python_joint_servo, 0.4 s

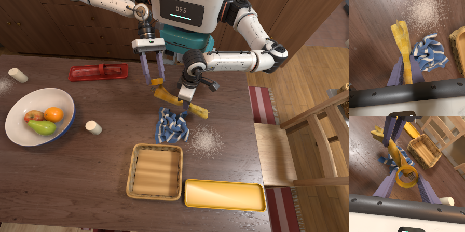R joints 113 36 -100 133 58 -62 50, 454 -3 181, 63 41 -66, 74 -58 35, 59. L joints 96 33 -82 91 95 -101 147, 491 156 126, 0 0 -100, 100 -2 0, 18. Torso joints 232. Base. Camera 845 215 754, -41 -13 -90, -34 94 2
right.servo_j([1.965, 0.629, -1.741, 2.323, 1.007, -1.082, 0.873])
right.gripper.move(0.059)
left.servo_j([1.674, 0.582, -1.437, 1.582, 1.658, -1.761, 2.563])
left.gripper.move(0.018)
torso.move(0.232)
base.move(0.000, 0.000, 0.000)

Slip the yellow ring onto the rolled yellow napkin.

right.servo_j([1.946, 0.628, -1.752, 2.310, 0.983, -1.072, 0.868])
right.gripper.move(0.054)
left.gripper.move(0.012)
